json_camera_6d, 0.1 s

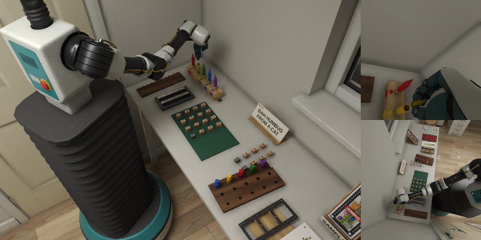R 94 -339 1564, 7 65 76, 0 -76 65, 5, tips 15 35 124, 24 56 126, 6 55 126, -11 43 56, -22 42 51. Base. Camera 1850, -7 -67 -74
{"arm": {"position": [0.094, -0.339, 1.564], "rotation": [-0.998, 0.043, 0.054, 0.002, -0.758, 0.652], "gripper": 0.005, "thumb": [0.015, 0.035, 0.124], "index": [0.024, 0.056, 0.126], "middle": [0.006, 0.055, 0.126], "ring": [-0.011, 0.043, 0.056], "little": [-0.022, 0.042, 0.051]}, "base": [0.000, 0.000, 0.000]}

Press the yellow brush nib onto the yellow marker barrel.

{"arm": {"position": [0.095, -0.332, 1.573], "rotation": [-0.997, 0.050, 0.061, 0.001, -0.768, 0.641], "gripper": 0.000, "thumb": [0.015, 0.043, 0.122], "index": [0.023, 0.051, 0.124], "middle": [0.006, 0.052, 0.124], "ring": [-0.011, 0.043, 0.056], "little": [-0.022, 0.042, 0.051]}, "base": [0.000, 0.000, 0.000]}
